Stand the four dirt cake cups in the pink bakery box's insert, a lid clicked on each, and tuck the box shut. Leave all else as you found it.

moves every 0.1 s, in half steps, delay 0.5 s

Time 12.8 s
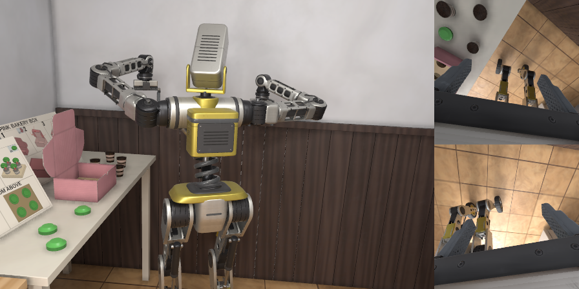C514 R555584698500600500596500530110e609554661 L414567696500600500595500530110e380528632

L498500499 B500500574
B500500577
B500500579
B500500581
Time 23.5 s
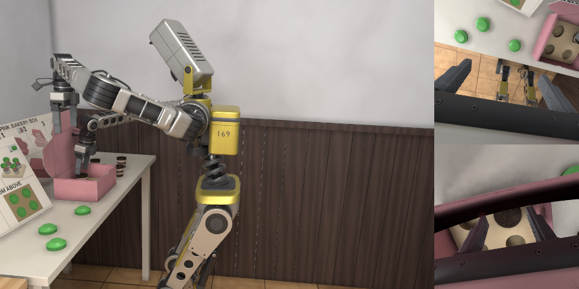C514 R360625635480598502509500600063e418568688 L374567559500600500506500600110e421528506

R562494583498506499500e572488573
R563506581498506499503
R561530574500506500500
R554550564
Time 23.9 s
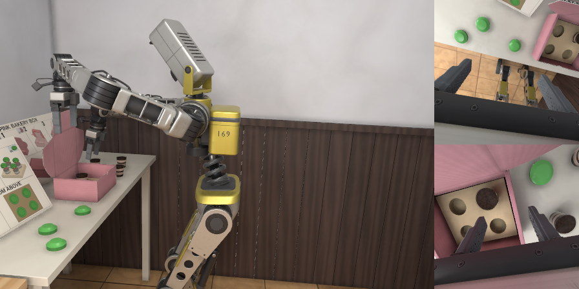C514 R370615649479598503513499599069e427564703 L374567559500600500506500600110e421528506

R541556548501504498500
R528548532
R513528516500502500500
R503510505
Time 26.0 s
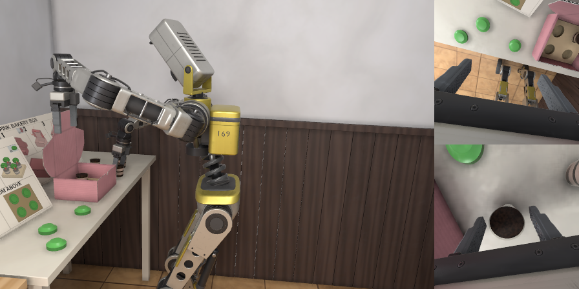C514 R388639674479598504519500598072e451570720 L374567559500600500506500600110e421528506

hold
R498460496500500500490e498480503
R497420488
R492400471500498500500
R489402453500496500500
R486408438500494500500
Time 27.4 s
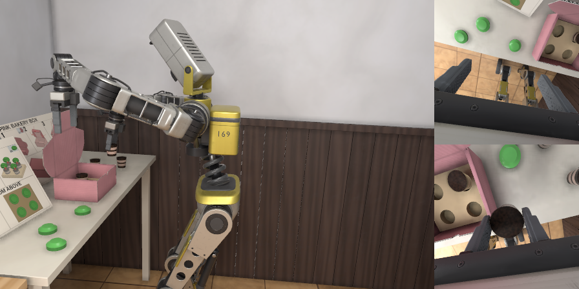C514 R383607653479598503513499599050e433560709 L374567559500600500506500600110e421528506

hold
hold
hold
hold
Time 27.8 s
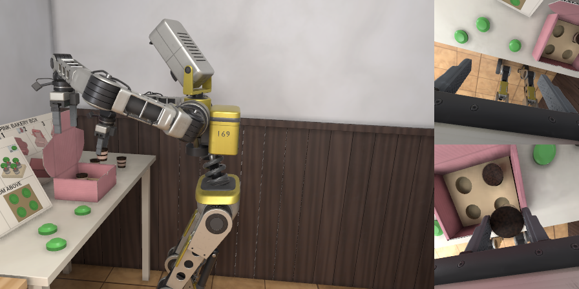C514 R379612634479598503510500599050e422563697 L374567559500600500506500600110e421528506

R497528500500500497504
R496556502
R499570502e502526497
R499568502e504526498
R500562500e504526498
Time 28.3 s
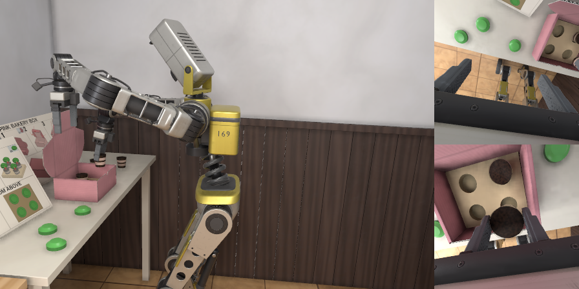C514 R379614632479598502509500600050e422564696 L374567559500600500506500600110e421528506

R498552499
R497540498
R497530498
R498518499
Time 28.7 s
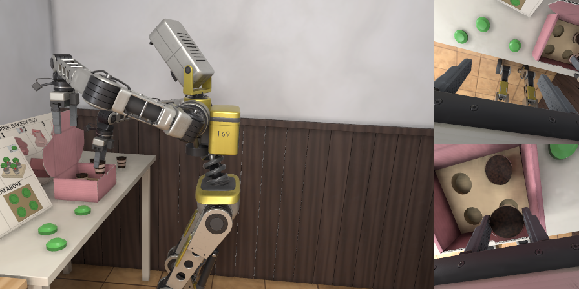C514 R378626633480598502509500600050e423570695 L374567559500600500506500600110e421528506

R500506500500500500513
hold
hold
hold
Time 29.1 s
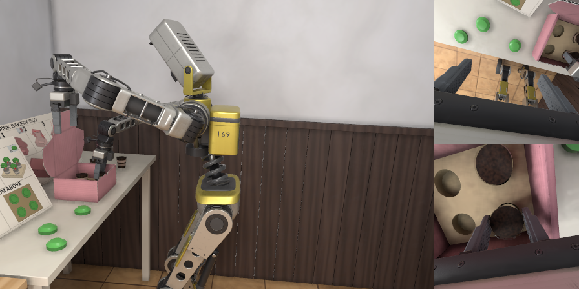C514 R377637632480598502509500600050e423574694 L374567559500600500506500600110e421528506

hold
hold
R500462497
R498424499
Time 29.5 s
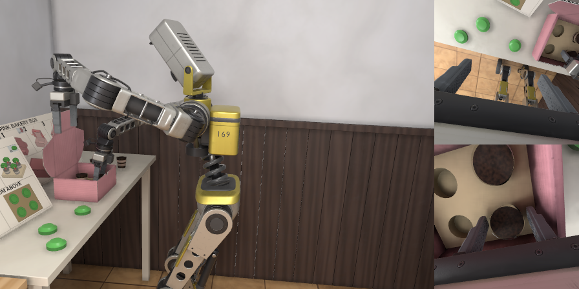C514 R377638632480598502509500600063e423575694 L374567559500600500506500600110e421528506

R492412517
R483422540500498500503e509456525
R475442570
R469462590500498500500
R467476599500498500500
R466480601500498500504
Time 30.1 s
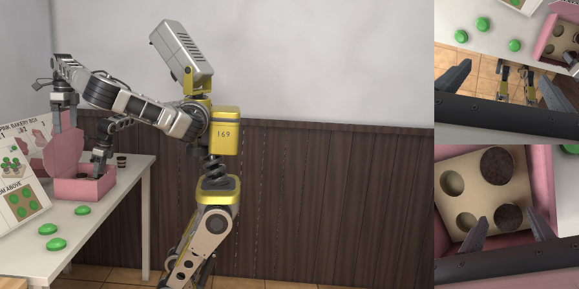C514 R377628632480598502509500600063e423569695 L374567559500600500506500600110e421528506

R468486602500498500500
R468492602500498500500
R465502602502496501500e525494523
R464514599e514494514
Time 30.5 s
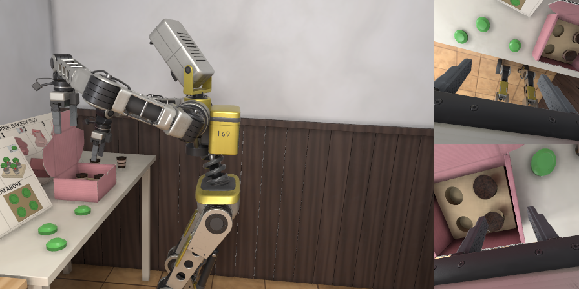C514 R371616648480598501508500600066e429564705 L374567559500600500506500600110e421528506

R467532593500498500500
R470546586500498500500
R478552569
R485548547502498501500
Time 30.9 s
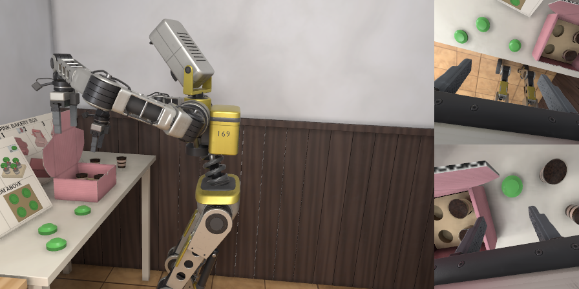C514 R364614670480598501506501600070e435562711 L374567559500600500506500600110e421527506

R491528524
hold
R498500499
hold
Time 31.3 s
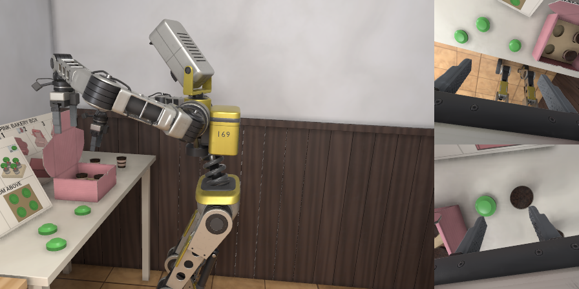C514 R357621690480598500504500600070e436565712 L374567559500600500505500600110e421528506

R500504500
R500522500
R498538499
R496544499
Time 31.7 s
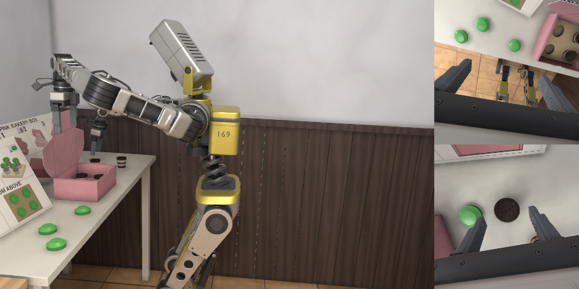C514 R355626695479598501503500600070e436566711 L374567559500600500506500600110e421528506

R493540499
R496536499
R496532499
R497520500
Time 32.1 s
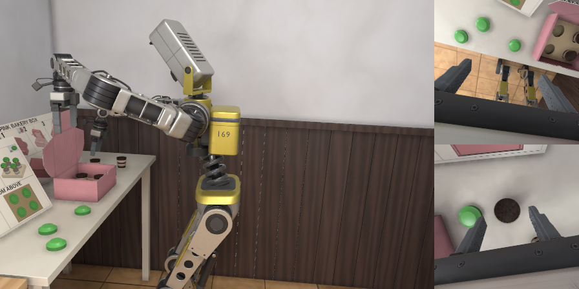C514 R355629695479598501503500600070e436568711 L374567559500600500506500600110e421528506

hold
R500500500
R500500500500500500474
hold
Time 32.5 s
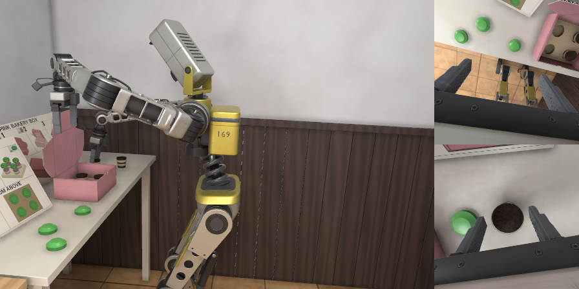C514 R354638695479598501503500600070e434572709 L374567559500600500506500600110e421528506

hold
hold
hold
R500500500500500500494
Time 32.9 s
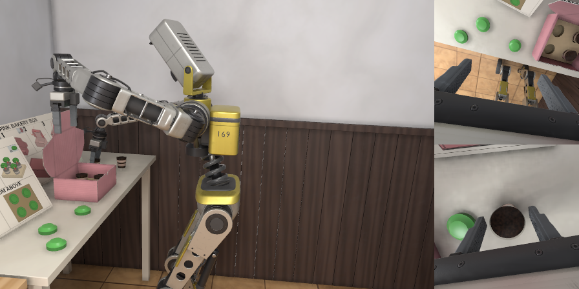C514 R353639695479598501503500600070e434572708 L374567559500600500506500600110e421528506

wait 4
R505462497500500500490
R516426490e514464521
R536416477e531460532
R559430465500502500500e538470535
R570440454e544478535
R573448443498502499500e537482527
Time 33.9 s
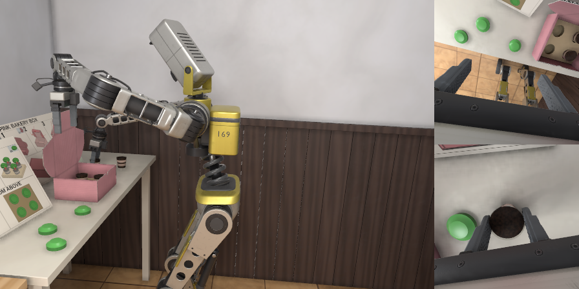C514 R354639694480598501503500600050e435571709 L374567559500600500506500600110e421528506

R560458428e513484510
R541466413500502497500
R514480402
R490490397500502500500
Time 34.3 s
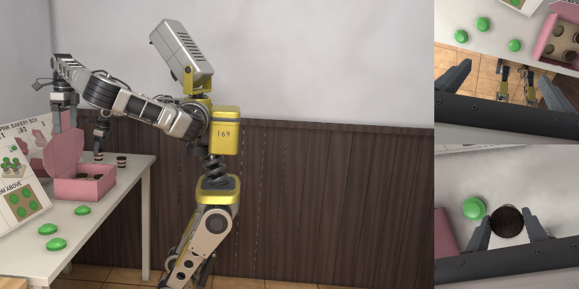C514 R363622689479598501504499600050e442564717 L374567559500600500505500600110e421528506

R475498396
R467500397499502502500
R466500399e433500426
R466502399500502500500e439494423
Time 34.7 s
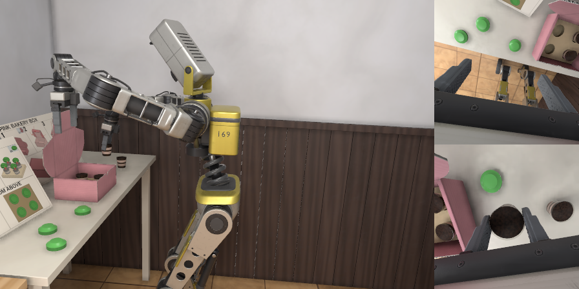C514 R374614672479598501505500600050e440562715 L374567559500600500506500600110e421528506

R466502399500502500500
R467502400
R467500400499502502500
R468500403
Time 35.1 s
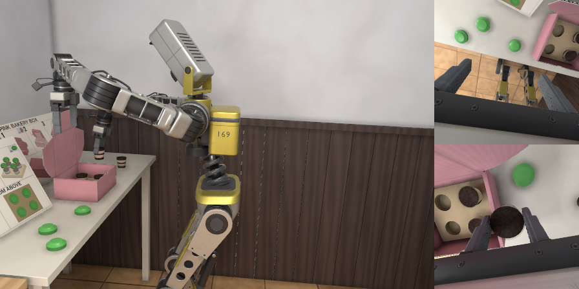C514 R369613650479598501507500600050e426563701 L374567559500600500506500600110e421527506

R472500416
R480500435
R489500466
hold
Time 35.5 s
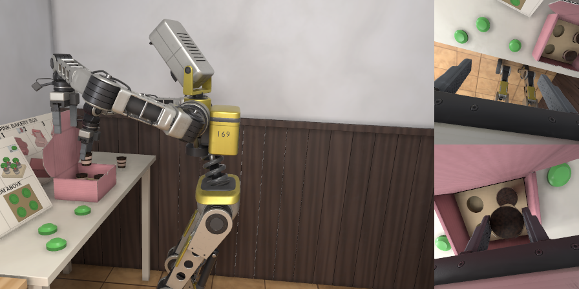C514 R362614628480598502508500600050e415563682 L374567559500600500506500600110e421528506

hold
R500500500500502500500
hold
hold
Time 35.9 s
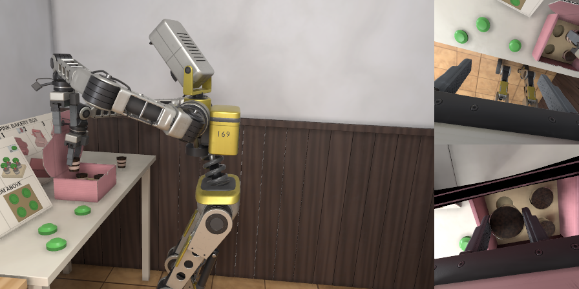C514 R357614611480598502508500600050e411563668 L374567559500600500506500600110e421528506

R498528503500500500504
R498556503e503524500
R499572502e502526497
R499568502
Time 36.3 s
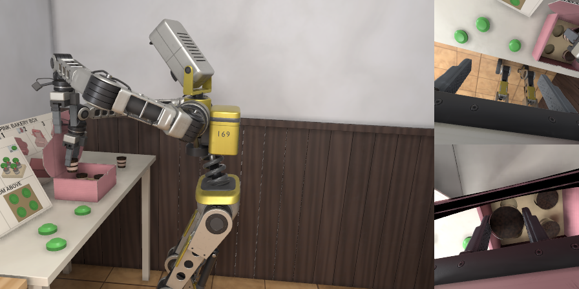C514 R356614611479598502509500600050e411563668 L374567559500600500506500600110e421528506

R499560502
R498552499
R497542500
R497532500
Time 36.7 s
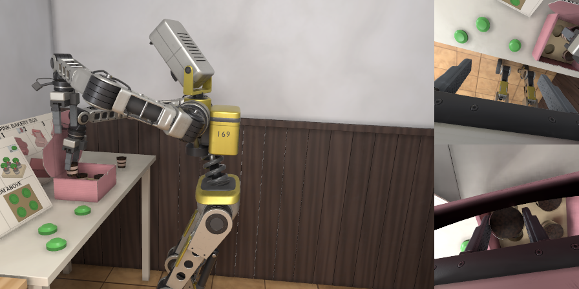C514 R356622611480598502509500600050e411567667 L374567559500600500506500600110e421528506

R497518500
R500506500501500498513
R500500500
R500500500500500500500
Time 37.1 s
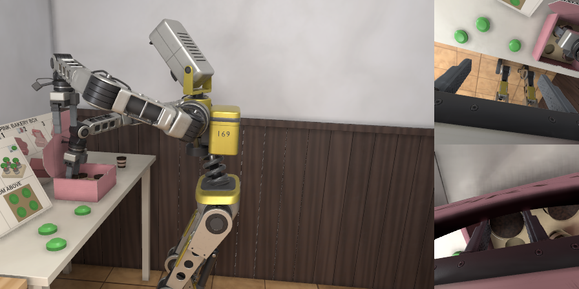C514 R356635611479598502509500600050e412573666 L374567559500600500506500600110e421528506

hold
hold
R500500500
hold
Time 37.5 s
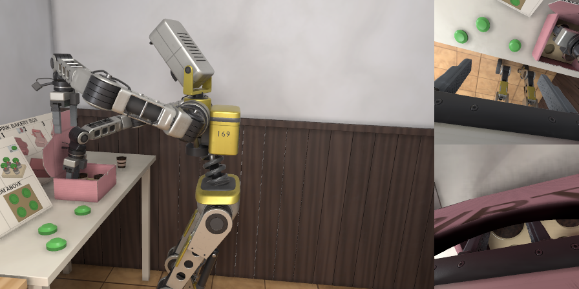C514 R355638611480598503509499600063e412574665 L374567559500600500506500600110e421528506

hold
R506460502
R512422507
R522416530
R532436559500502500503e511464573
R532464585500504500500
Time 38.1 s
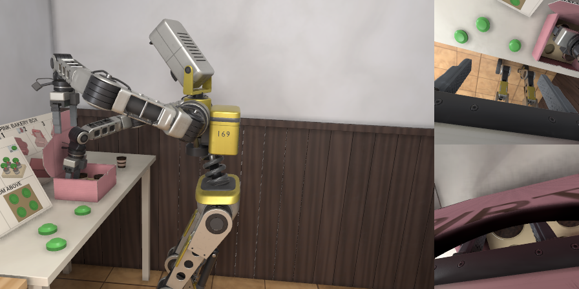C514 R355638611480598502509500600063e412574665 L374567559500600500506500600110e421528506

R532488602
R531500609500504497500
R529500608500504497500
R529500608500504500500
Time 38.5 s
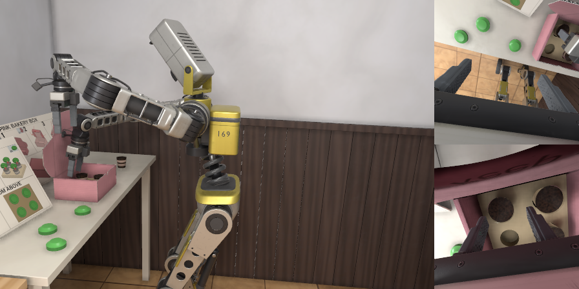C514 R360623618479598502510500600066e413567675 L374567559500600500506500600110e421528506

R529502608500504500503e562488580
R529502608501506498500
R529500608501506498500
R529502608500504500500
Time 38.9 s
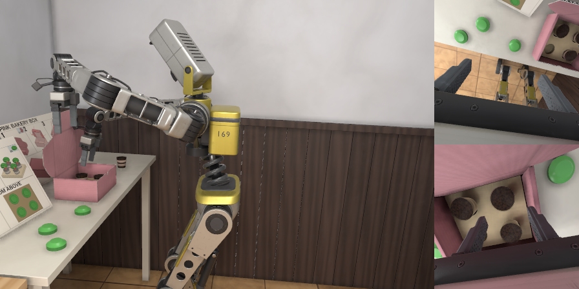C514 R366621641480598503513500599066e422566696 L374567559500600500506500600110e421528506

R529504608500504500503
R531506606500504500500
R531510606500504500500
R531514606500506500500
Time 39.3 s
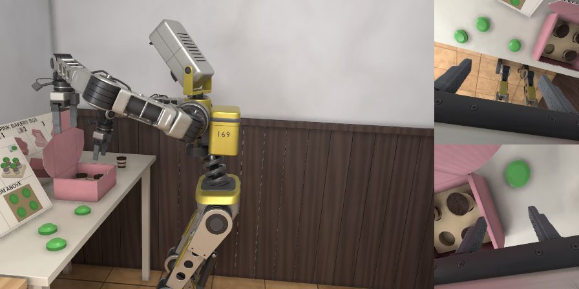C514 R372621664480598504516500599069e436565712 L374567559500600500506500600110e421528506

R533518603
R527516588501504498500
R521514567
R511508537500502500500
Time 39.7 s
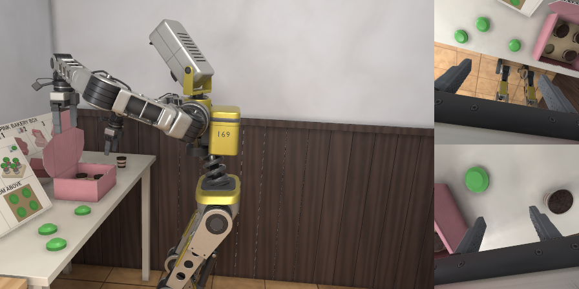C514 R379622688479598504519500598072e452564722 L374567559500600500506500600110e421528506

hold
hold
hold
R497520500e496498499
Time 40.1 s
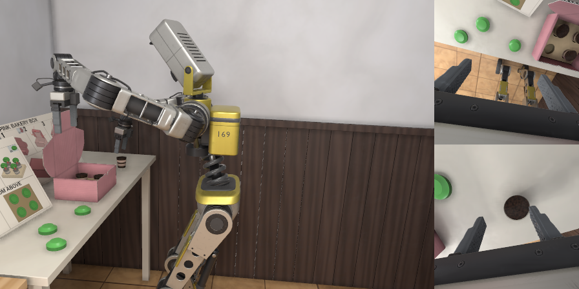C514 R384626707480598504522500598072e463563727 L374567559500600500506500600110e421528506

R496540499e490502497
R493544499
R493540499
R494536501
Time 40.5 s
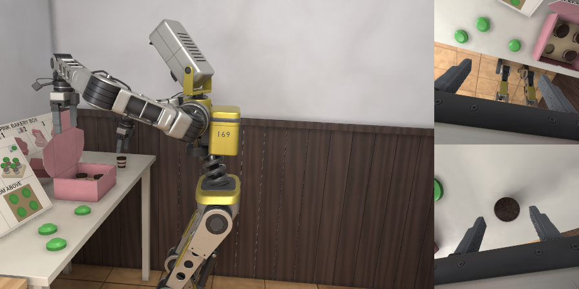C514 R385626708480598504522500597072e464563727 L374567559500600500505500600110e421528506

R497532500
R497520500
hold
R500500500
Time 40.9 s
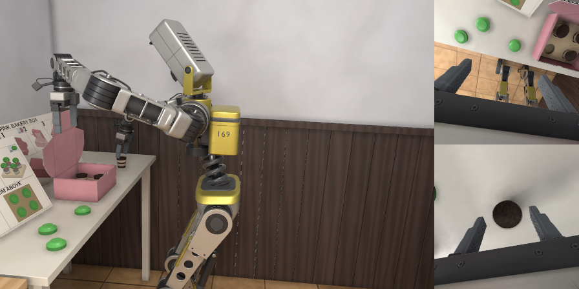C514 R384635708480598504522500597072e462564726 L374567559500600500506500600110e421528506

R500500500500500500472
hold
hold
hold
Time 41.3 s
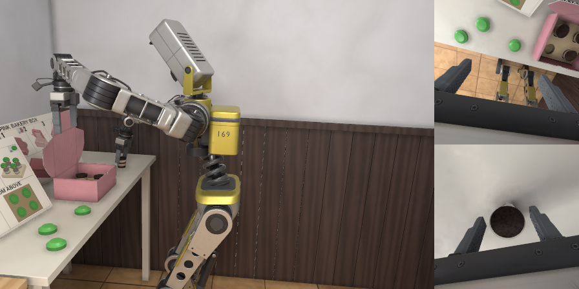C514 R383639708480598504522500597072e461566725 L374567559500600500506500600110e421528506

hold
hold
R501462493500500500490
R499428482
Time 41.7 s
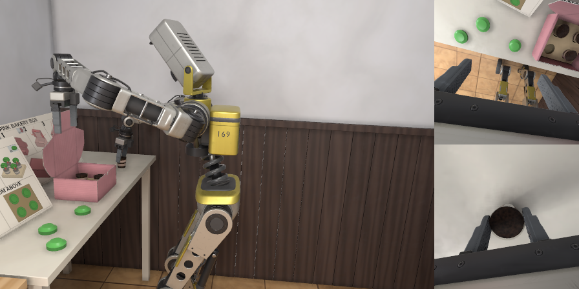C514 R383639708480598504522500597050e461566725 L374567559500600500506500600110e421528506

R496422453500498500500
R494436424500496500500
R491448406500496500500
R492458401500496500500
R491464399500496500500e445490476
R492468397500496500500
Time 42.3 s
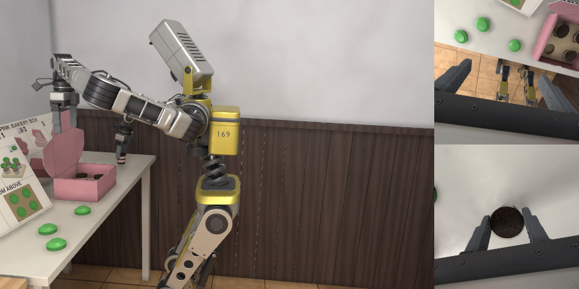C514 R383630706480598504522500597050e461563726 L374567559500600500506500600110e421528506

R492472397500496500500
R492478394500496500500
R491486393500496500500
R491494393498494499500
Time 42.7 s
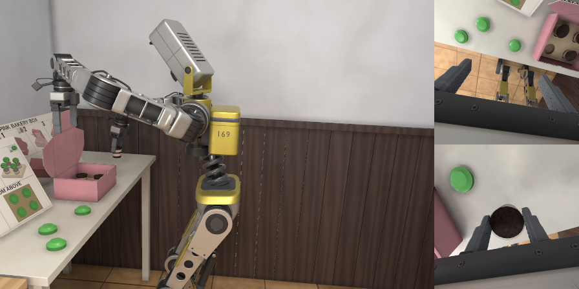C514 R382619685479598504519500598050e451562722 L374567559500600500506500600110e421528506

R492498394
R492502394500496500500e437502432
R491502393500496500500e440500427
R492502391499496502500e446498424
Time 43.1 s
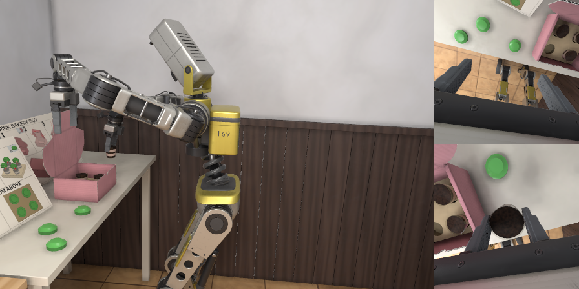C514 R380613662479598504516500599050e437562713 L374567559500600500506500600110e421528506

R493502393499496502500
R492502397500496500500
R493500410500496500500
R494500431499496502500
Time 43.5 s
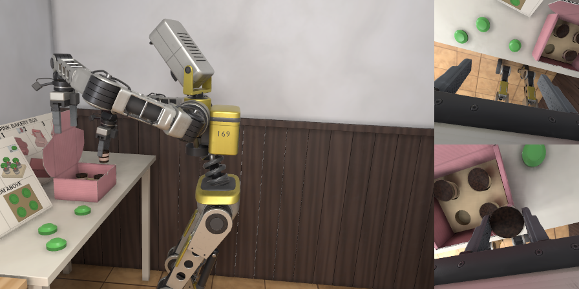C514 R378613639480598503513499599050e423563698 L374567559500600500506500600110e421527506

R497500465
R499500489
R500500500
hold
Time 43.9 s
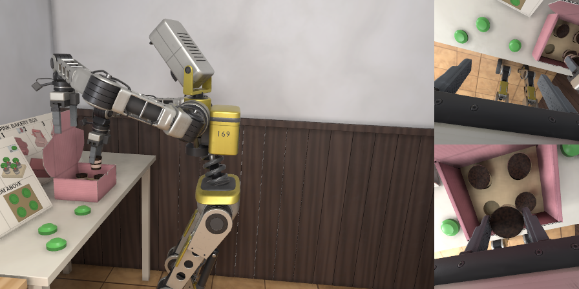C514 R377614616480598503510500599050e414563680 L374567559500600500506500600110e421528506

R500504500500500500504
R497528500501500498500
R496556502
R497568500
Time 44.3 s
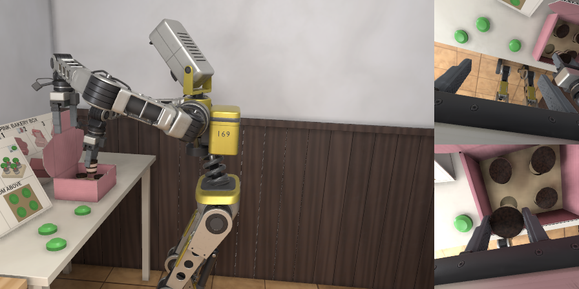C514 R376614609479598502509500600050e413564676 L374567559500600500506500600110e421528506

R497568500e504528495
R500560500e504526495
R502552501e504522498
R500542500
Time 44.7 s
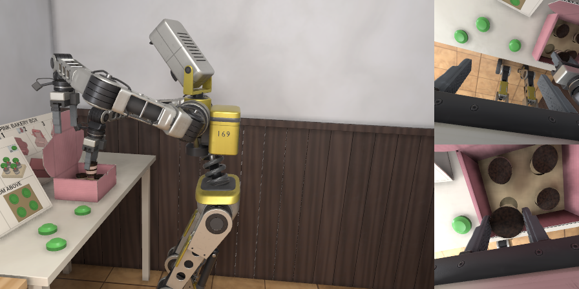C514 R376620609480598502509500600050e413567675 L374567559500600500506500600110e421528506

R500532500
R500518500
R500506500500500500513
R500500500
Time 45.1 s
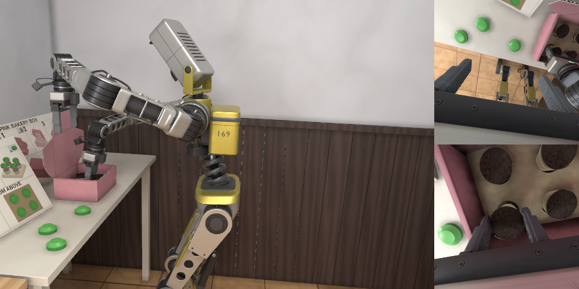C514 R376634609480598502509499600050e414573675 L374567559500600500506500600110e421528506

hold
hold
hold
hold
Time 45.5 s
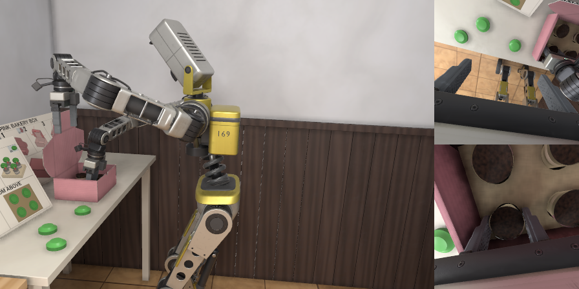C514 R376638609480598502509500600056e414575674 L374567559500600500505500600110e421528506

R500466503 L518508474
R500430503 L538516449
R503412490500496500500 L549520432
R507416472501490498505 L552522429
R508432445501482498500e484462459 L553524427
R512452420500476500504e483470441 L552522429
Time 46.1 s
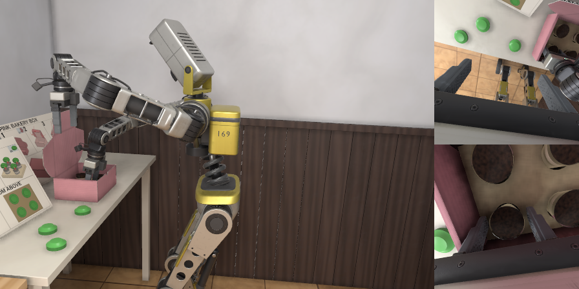C514 R376636610480598502509500600063e414574675 L376568557500600500506500600110e422528503

R515470404500474500500e486482425 L544520441
R516484403500474500503e491490424 L532514456
R514510409499474502500 L516508477
R513538419499474502500 L506502492
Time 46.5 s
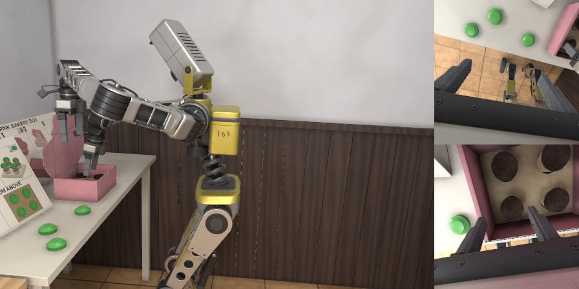C514 R377618604480598501502500600068e412565671 L387573542499600500506500600110e433534489

R511564435500470500500
R507576452499470502500
R506574469497476500500
R505558481497482500500 L499500502
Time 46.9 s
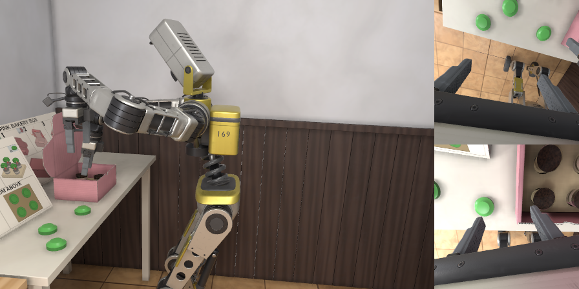C514 R380615583480598497482499598075e410563655 L394576532499600500505500600110e442539481

R500532490
hold
R500502500500500500500
hold
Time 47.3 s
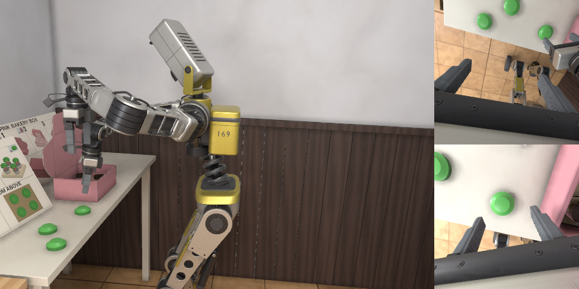C514 R383630572481598492462500593075e412571646 L395576532500600500506500600110e442539481

R499504502
R497520500
R493538499
R494542498e504514488
R494538498
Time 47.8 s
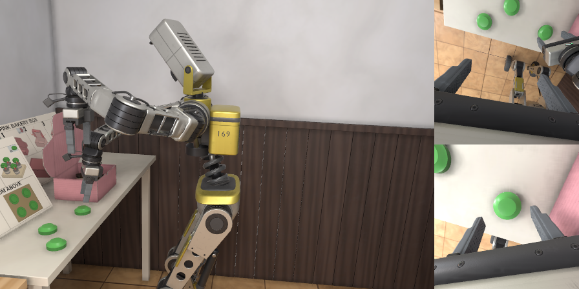C514 R383634571481598491458500591075e412574645 L394576532500600500506500600110e442539481

R497536498
R497532498
R497518498
R498506499
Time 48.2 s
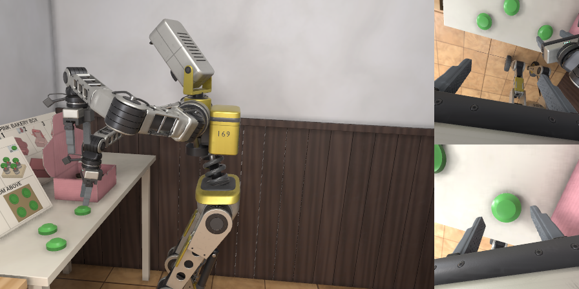C514 R382640570481598491458500591075e413576643 L394576532500600500506500600110e442539481

hold
R499500502500500500469
hold
R500500500
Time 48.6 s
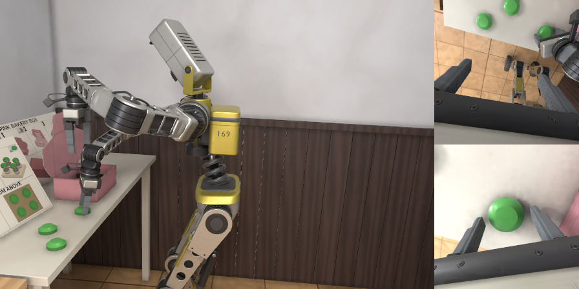C514 R381647570481598491458500591075e415579642 L394576532500600500506500600110e442539481

hold
hold
hold
hold
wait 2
